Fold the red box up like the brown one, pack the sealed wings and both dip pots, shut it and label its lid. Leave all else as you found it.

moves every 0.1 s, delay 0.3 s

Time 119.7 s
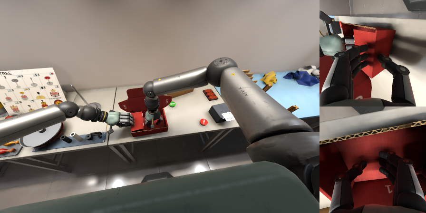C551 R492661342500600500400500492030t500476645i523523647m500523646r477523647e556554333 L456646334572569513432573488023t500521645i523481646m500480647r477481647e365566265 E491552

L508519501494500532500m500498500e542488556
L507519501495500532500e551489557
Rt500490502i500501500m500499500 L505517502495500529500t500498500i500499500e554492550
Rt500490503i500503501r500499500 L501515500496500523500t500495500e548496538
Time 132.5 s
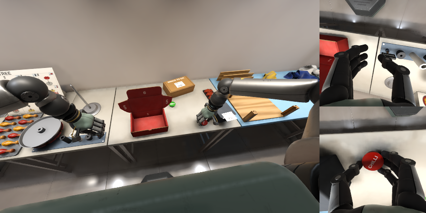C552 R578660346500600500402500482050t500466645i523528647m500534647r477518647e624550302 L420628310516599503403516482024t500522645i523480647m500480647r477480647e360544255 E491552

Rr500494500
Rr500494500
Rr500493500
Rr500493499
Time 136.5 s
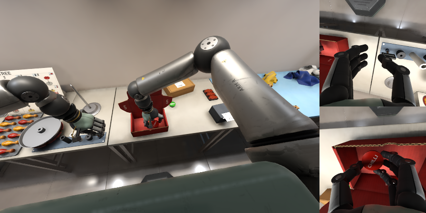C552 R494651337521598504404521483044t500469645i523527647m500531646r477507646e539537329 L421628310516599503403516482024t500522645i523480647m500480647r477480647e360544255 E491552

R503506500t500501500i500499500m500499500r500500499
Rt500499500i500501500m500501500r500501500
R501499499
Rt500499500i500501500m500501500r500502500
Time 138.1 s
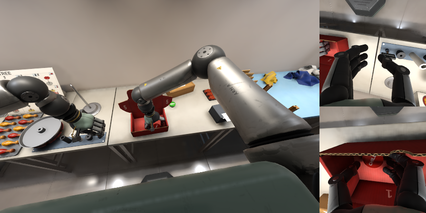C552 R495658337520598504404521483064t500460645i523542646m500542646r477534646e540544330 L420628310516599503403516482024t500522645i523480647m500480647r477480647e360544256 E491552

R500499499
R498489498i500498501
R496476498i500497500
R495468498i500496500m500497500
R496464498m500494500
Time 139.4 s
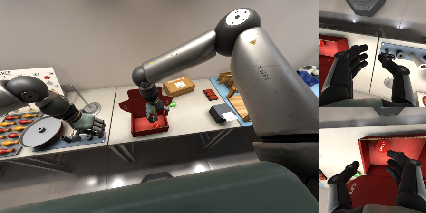C551 R504632339520598504404520481071t500456645i523543647m500545647r477543647e552523328 L421628310516599503403516482024t500522645i523480647m500480647r477480647e361544256 E491552

R558498519499496501500
R554498527500496502500
R545499539500495503500e536513492
R533499548499494503500
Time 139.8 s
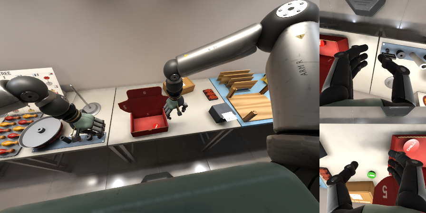C552 R529632345516599504404516476074t500454645i523545647m500545647r477545647e577520324 L420628310516599503403516482024t500522645i523480647m500480647r477480647e360544255 E491552

R513500554498493503500
R492499555499492504500e477517514
R468499543499490505500
R453502529499490506500
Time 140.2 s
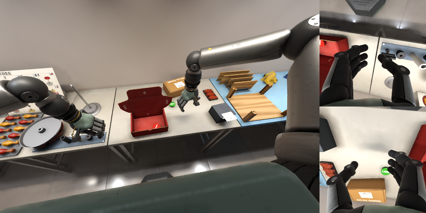C551 R548632361511599503406512469073t500454645i523545647m500545647r477545647e592524321 L420628310516599503403516482024t500522645i523480647m500480647r477480647e360545256 E491552

R451512517499491505500
R461525509499493504500
R477532504
R493531501501499501500
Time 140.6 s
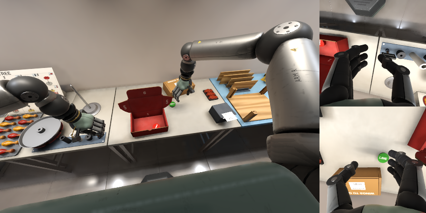C552 R538632380504600501410504456073t500454645i523545647m500545647r477545647e579529327 L420628310516599503403516482024t500522645i523480647m500480647r477480647e360544255 E491552

R501519499
R502506498
hold
hold
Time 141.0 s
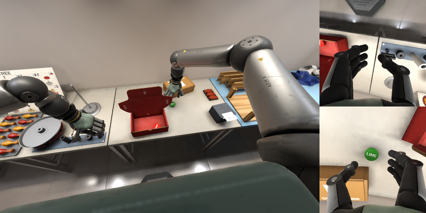C552 R527644383501600500413500450073t500454645i523545647m500545647r477545647e569539330 L420628310516599503403516482024t500522645i523480647m500480647r477480647e360544255 E491552

hold
hold
R502499499
hold
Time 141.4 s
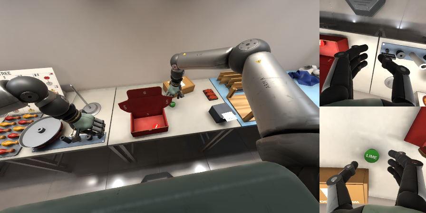C552 R527646383500600500413500450073t500454645i523545647m500545647r477545647e569540331 L420628310516599503403516482024t500522645i523480647m500480647r477480647e360544255 E491552

hold
hold
R502509500
R503519501t500501500i500499500m500498500r500498500
R502524500500499500500t500504500i500496500m500495500r500495500
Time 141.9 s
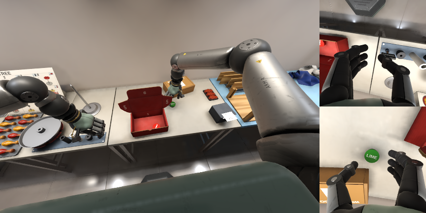C552 R527646383500600500413500450073t500454645i523545647m500545647r477545647e570540331 L420628310516599503403516482024t500522645i523480647m500480647r477480647e360544255 E491552

R502522500e495520502
R502521499t500501500i500500499m500499500r500499500e496522501
R502518499t500505500i500498500m500498500r500498500e495517502
R501511499t500500499i500500499m500500499r500499500
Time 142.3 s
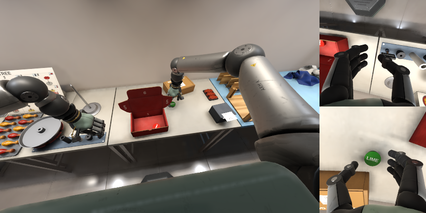C552 R527653383500600500414500450071t500455645i523544647m500543647r477544647e568544331 L420628310516599503403516482024t500522645i523480647m500480647r477480647e360544255 E491552

R500503499500500501500t500503500i500498500m500498500r500498500
Rt500501500m500499500r500499500
Rt500502500i500498500m500498500r500498500
Rt500505500i500495500m500495500r500495500
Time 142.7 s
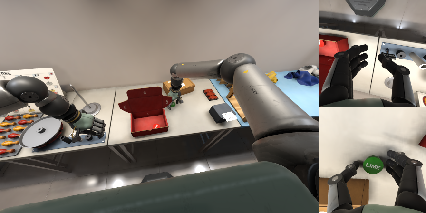C552 R528660383500600500414500449065t500458645i523542647m500541647r477541647e567551331 L420628310516599503403516482024t500522645i523480647m500480647r477480647e360544255 E491552

Ri500495500
Rt500505500i500495500m500495500r500495500
Rt500505500i500495500m500495500r500495500
Rt500505500i500495500m500495500r500495500
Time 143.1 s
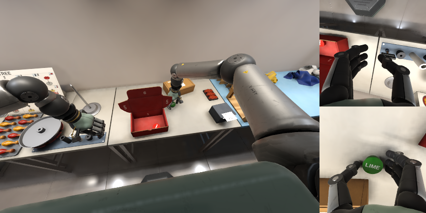C552 R527660383500600500414500449059t500461645i523538646m500537646r477538647e567551331 L420628310516599503403516482024t500522645i523480647m500480647r477480647e360544255 E491552

Rt500505500i500495500m500495500r500495500
Rt500505500i500495500m500495500r500495500
Rt500499500i500495500m500501500r500495500
Rt500499500i500495500m500501500r500495500
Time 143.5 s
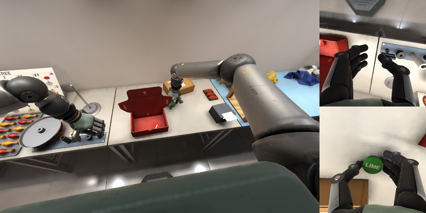C552 R527660383500600500414500449048t500466645i523533647m500532647r477532647e568551331 L420628310516599503403516482024t500522645i523480647m500480647r477480647e360544255 E491552

Ri500495500r500495500
Ri500495500r500500499
Ri500495500r500501500
Ri500495500
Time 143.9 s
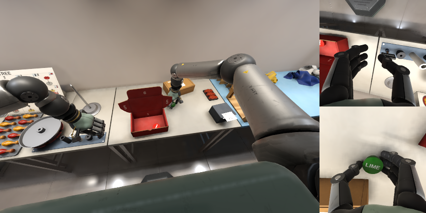C552 R527660383500600500414500449049t500466645i523527647m500532647r477527647e568551331 L420628310516599503403516482024t500522645i523480647m500480647r477480647e360544255 E491552

Ri500495500
Ri500495500
Ri500495500m500499500
Ri500495500
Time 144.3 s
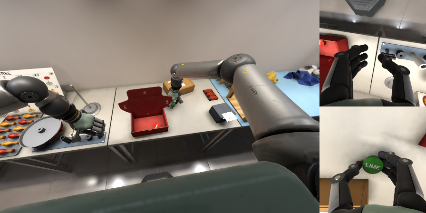C552 R527660383500600500414500449049t500466645i523521647m500532647r477528647e568551331 L420628310516599503403516482024t500522645i523480647m500480647r477480647e360544255 E491552

Ri500495500
Ri500495500
Ri500495500
Ri500495500
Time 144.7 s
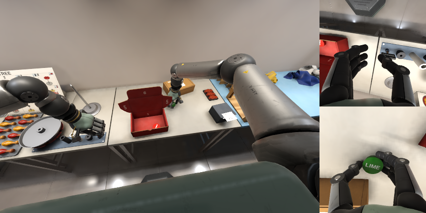C552 R527660383500600500414500449049t500466645i523515647m500532647r477528647e568551331 L420628310516599503403516482024t500522645i523480647m500480647r477480647e360544255 E491552

Ri500494500
Ri500494500
Rt500501500i500499500r500499500
Rt500504499i500498498m500498499r500497499
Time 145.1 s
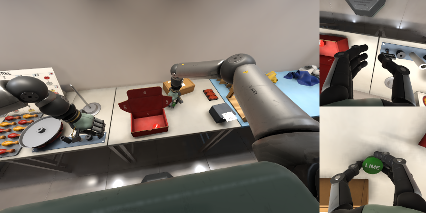C552 R527660383500600500414500449048t500466645i523511647m500532647r477528647e568551331 L420628310516599503403516482024t500522645i523480647m500480647r477480647e360544255 E491552

R501497499t500505499
R501489499m500497500
R501481499t500505499r500497499
R501484499t500506499m500497500
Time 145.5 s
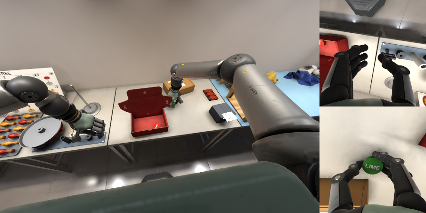C552 R527660383500600500414500449047t500466645i523508647m500531646r477528647e568551331 L420628310516599503403516482024t500522645i523480647m500480647r477480647e360544255 E491552

Ri500498500r500496500
hold
Rt500506499m500497499r500496499
R501497499m500496499r500495499
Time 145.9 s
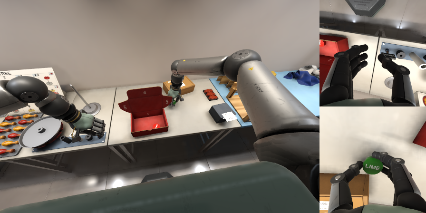C552 R528655383500600500414500449045t500467645i523507646m500530647r477527646e569547331 L420628310516599503403516482024t500522645i523480647m500480647r477480647e360544255 E491552

R501484498
R501469498
R505458498
R511456497500501499500
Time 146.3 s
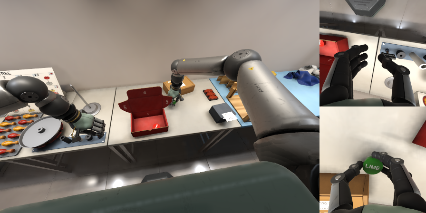C552 R528654383500600500414500449045t500468645i523507646m500530646r477527647e569547331 L420628310516599503403516482024t500522645i523480647m500480647r477480647e360544255 E491552

R527462493502503498500e523474492
R543473487503505498500e539478487
R550485475504507497500
R545493462504508497500
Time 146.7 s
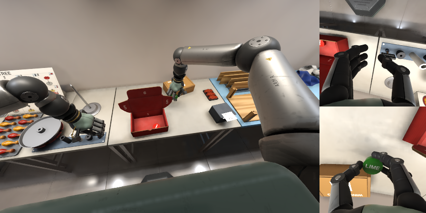C552 R531637383500600501413501450044t500468645i523507646m500530646r477527647e574538330 L420628310516599503403516482024t500522645i523480647m500480647r477480647e360544255 E491552

R524498449504507497500
R502499443504507497500e523496487
R478499446503506497500t500507499
R461499455503506497500t500508499m500495499r500495499
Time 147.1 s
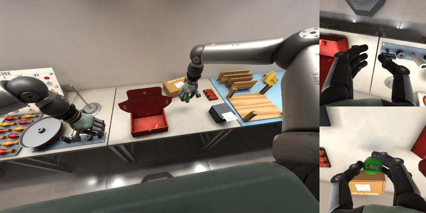C552 R549631370505600507409507460044t500468645i523506646m500530646r477527647e594531322 L420628310516599503403516482024t500522645i523480647m500480647r477480647e360544255 E491552

R450501468502506497500t500509498e455496520
R444501479502505497500i500498499r500494498e439489521
R442500487502505498500e434488517
R442500491502505499500e432487510
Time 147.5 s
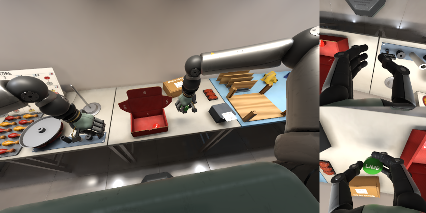C551 R538631350510599512406513469044t500468645i523507646m500530646r477527647e597529321 L420628310516599503403516482024t500522645i523480647m500480647r477480647e360544256 E491552

R442500492502504499500e431491505
R444501494503504498500e435499502
R449506496502503499500e443509500
R458515500502503499500
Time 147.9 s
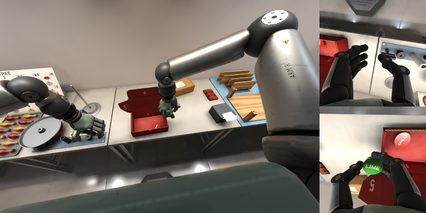C552 R514632345514598515404518477044t500469644i523506646m500530646r477527646e570524327 L420628310516599503403516482024t500522645i523480647m500480647r477480647e360544255 E491552

R475524505
R491531508
R500533509i500499500m500494499r500494499
R503532508
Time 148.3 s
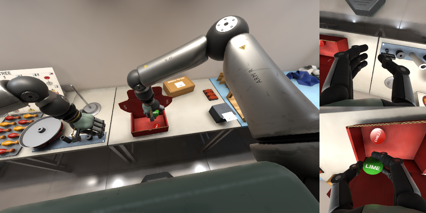C552 R493636344518597517404521482044t500469644i523506646m500530646r477527646e544527328 L421628310516599503403516482024t500522645i523480647m500480647r477480647e361544256 E491552

R504528504
R505524501
R505518500
R505513500t500506499i500499500m500496499r500495499
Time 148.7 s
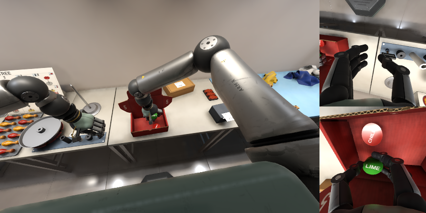C552 R492651348518597517404521482043t500469644i523506646m500530646r477527646e539537329 L421628310516599503403516482024t500522645i523480647m500480647r477480647e360544255 E491552

Rt500502500i500499500m500498500r500498500
R502501499t500499500i500501500m500501500r500501500
hold
Rt500499500i500502500m500501500r500501500
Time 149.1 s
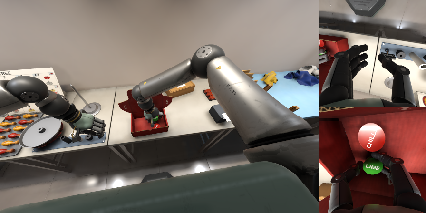C552 R494658348518597517404521482044t500468645i523506646m500530646r477527646e539543329 L421628310516599503403516482024t500522645i523480647m500480647r477480647e360544255 E491552

Ri500502500m500501500r500501500
Rt500497500i500504500m500503500r500503500
Rt500493500i500511500m500507500r500507500
Rt500491500i500517500m500509500r500511500
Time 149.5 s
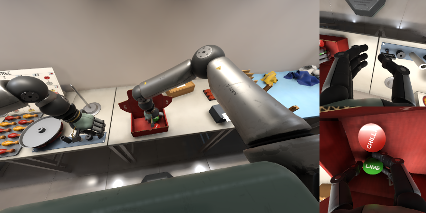C552 R494658348518597517404521482047t500467645i523507646m500532646r477529647e539543329 L421628310516599503403516482024t500522645i523480647m500480647r477480647e360544255 E491552

Rt500493500i500516500m500506500r500507500
Rt500497500i500514500m500502500r500502500
Rt500500501i500512500m500499500
Rt500502500i500511500m500498500
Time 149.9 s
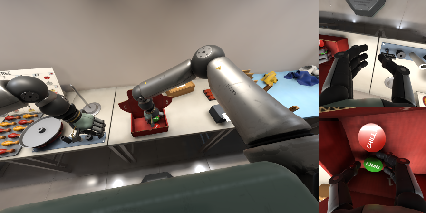C552 R494658348518597517404521482060t500460645i523520646m500539647r477537647e539543329 L421628310516599503403516482024t500522645i523480647m500480647r477480647e360544255 E491552

Ri500510500m500497500
Rt500502500i500510501m500498500
Ri500509501
Ri500508501
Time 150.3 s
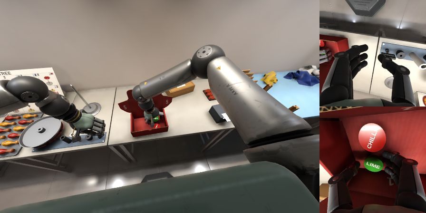C552 R494658348518597517404521482061t500460645i523532646m500539647r477537647e539543329 L421628310516599503403516482024t500522645i523480647m500480647r477480647e360544256 E491552

R500499499
R498488498i500507501
R496475498
R495466497i500499500
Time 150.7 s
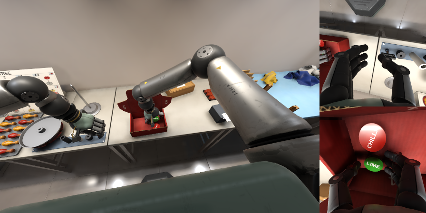C552 R494658349517597517404520482058t500461645i523536646m500537647r477537647e539543330 L421628310516599503403516482024t500522645i523480647m500480647r477480647e360544256 E491552

R496463495i500496500
R501459491i500495500e504468495
R511459487t500498500i500499500m500502500r500502500e511461493
R533469490500500501500t500494500i500504500m500506500r500506500e533468497
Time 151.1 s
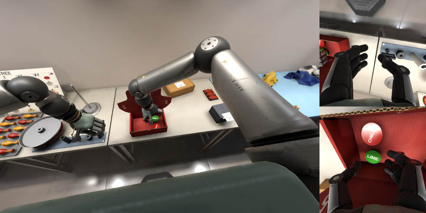C552 R492647348517597518404520482058t500461645i523541647m500537647r477537647e540538329 L421628310516599503403516482024t500522645i523480647m500480647r477480647e361544255 E491552

R553483497500500503500t500491500i500508500m500509500r500509500e555481500
R564493503501500504500t500489500i500511500m500511500r500511500e565490499
R567498506501499503500t500488500i500512500m500511500r500511500e568495495
R565499506500499503500t500487500i500512500m500512500r500512500e567498490
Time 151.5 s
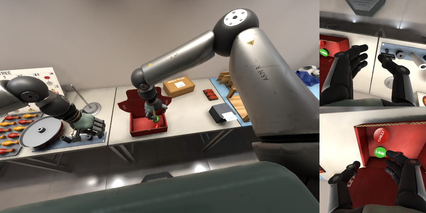C551 R501632344516597518404519482064t500458645i523540647m500541647r477541647e548524327 L421628310516599503403516482024t500522645i523480647m500480647r477480647e361545256 E491552

R565499507501499503500t500487500i500511500m500512500r500512500e570503484
R564499511501499503500t500488500i500509500m500510500r500510500e573515479
R564499516501499503500i500506499e571521474
R562499523501499503500e563524471
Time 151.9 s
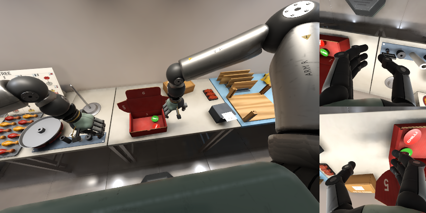C552 R528632346510598519403514481091t500445645i523555647m500554647r477554647e577520325 L420628310516599503403516482024t500522645i523480647m500480647r477480647e360545255 E491552

R558499529501499504500t500499499
R553500535501499504500e539522474
R549499541501499503500e524519483
R545499546501500503500e511511492
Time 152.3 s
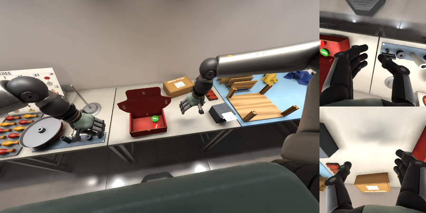C551 R555632355505598520403509479108t500436646i523562647m500562647r477562647e608528313 L420628310516599503403516482024t500522645i523480647m500480647r477480647e360545255 E491552

R541498549502499504500
R540499549502499504500
R540499550502499503500
R539499549502499503500
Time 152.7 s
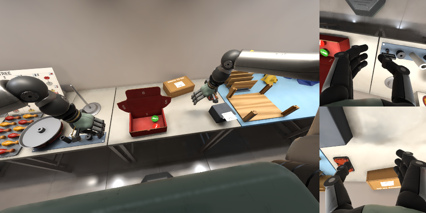C552 R575631374498598521402503479108t500437645i523562646m500562647r477562647e620535305 L420628310516599503403516482024t500522645i523480647m500480647r477480647e360544255 E491552

R538499547502499503500
R534502541501499503500
R529506536501500503500
R524511530502500502500
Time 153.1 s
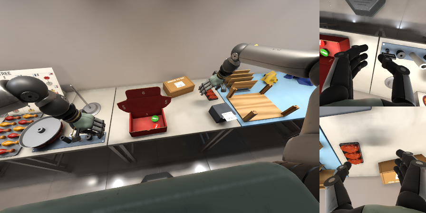C552 R592632395492597522403498477108t500437645i523562646m500562647r477562647e616537309 L420628310516599503403516482024t500522645i523480647m500480647r477480647e360544255 E491552

R516520519
R508525508501500500500
R503517501
R501505499
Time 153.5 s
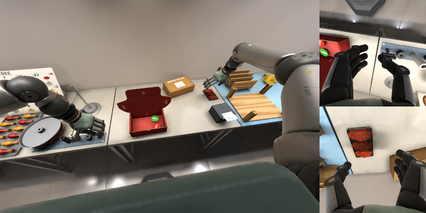C552 R604636410488596523403494476108t500437645i523562646m500562647r477562647e604544319 L420628310516599503403516482024t500522645i523480647m500480647r477480647e360544255 E491552

hold
hold
hold
hold
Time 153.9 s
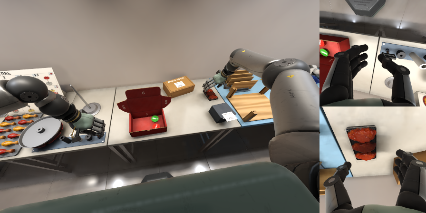C552 R605642412488596524403494475108t500437645i523562646m500562647r477562647e599550322 L420628310516599503403516482024t500522645i523480647m500480647r477480647e360544255 E491552

R499499498
R498499497
hold
hold
hold
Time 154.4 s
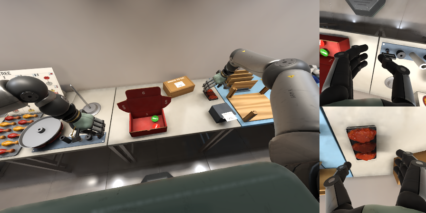C552 R605642412488596524403494476108t500437645i523562646m500562647r477562647e599550322 L420628310516599503403516482024t500522645i523480647m500480647r477480647e360544255 E491552

R507510499503500501500
R514523499506500503500t500502500i500498500m500499499
R515529499506500503500t500504500i500496500m500496499r500497499
R512528499505500502500m500496500
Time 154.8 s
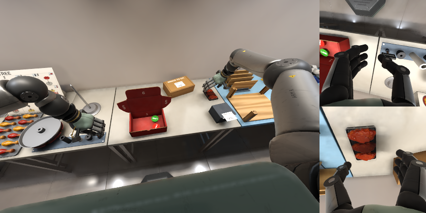C552 R605642412488596524403494475108t500437645i523562646m500562647r477562647e600550321 L420628310516599503403516482024t500522645i523480647m500480647r477480647e360544255 E491552

R505526499t500500501i500499500m500499500r500501499
R501523499t500504501i500497501m500498501r500500501
R498512499t500499500i500499500m500499500r500498500
R499503498t500501500i500499500r500498500
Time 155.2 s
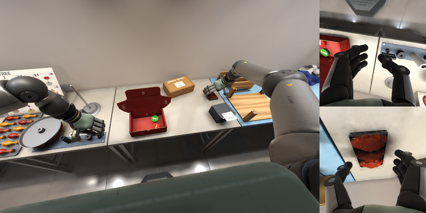C552 R610655412485594531403492475101t500439645i523559646m500559646r477559646e603557319 L420628310516599503403516482024t500522645i523480647m500480647r477480647e359544255 E491552

Rt500504500i500497500m500497500r500496500
R500499498t500507501i500496501m500496501r500496501
Rt500509501i500494501m500494501r500494501
Rt500509500i500495500m500494500
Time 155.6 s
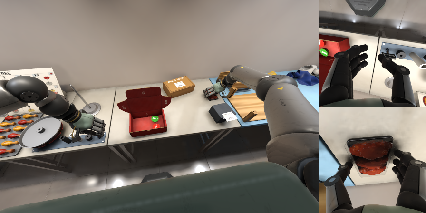C552 R611660412485594532403493475100t500440645i523557647m500557647r477558647e602562319 L420628310516599503403516482024t500522645i523480647m500480647r477480647e360544255 E491552

Rt500508500i500496500r500496500
Rt500507500i500496500m500496500r500496500
Rt500506500i500496500m500496500r500495500
R499497498t500506500i500495500m500495500
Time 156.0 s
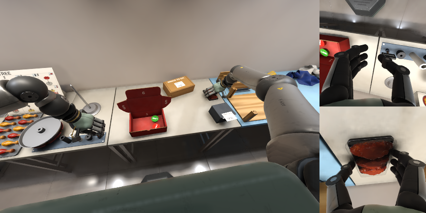C552 R611660412485594532403493475085t500448646i523551647m500551647r477553647e601562320 L420628310516599503403516482024t500522645i523480647m500480647r477480647e360544255 E491552

R500488498t500507500i500494500m500494500r500496500
R500480499t500508500m500494500r500496500
R500483498t500509500i500494500m500494500r500496500
Rm500494500r500496500
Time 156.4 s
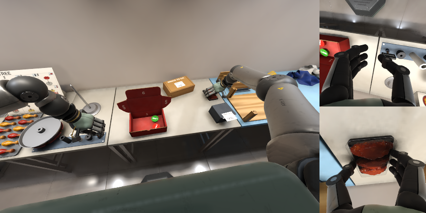C552 R610659412485594531403493475082t500450646i523550647m500549647r477549647e601562319 L420628310516599503403516482024t500522645i523480647m500480647r477480647e360544255 E491552

Ri500494500m500493500
R499498499t500510500r500496500
hold
hold
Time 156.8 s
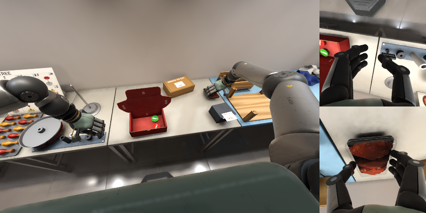C552 R611654412485594532403493475081t500450646i523549647m500549647r477548647e604558319 L420628310516599503403516482024t500522645i523480647m500480647r477480647e360544255 E491552

hold
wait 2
R500483499
R499467498
R496457494
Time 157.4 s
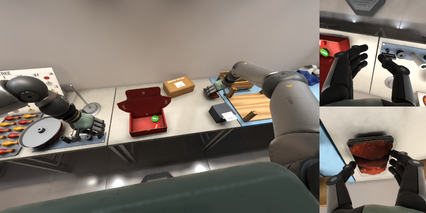C552 R611654412485594531403492475081t500450646i523549647m500548647r477548647e604558318 L420628310516599503403516482024t500522645i523480647m500480647r477480647e360544255 E491552

R491457487
R480465476500501500500
R470475464
R463486456
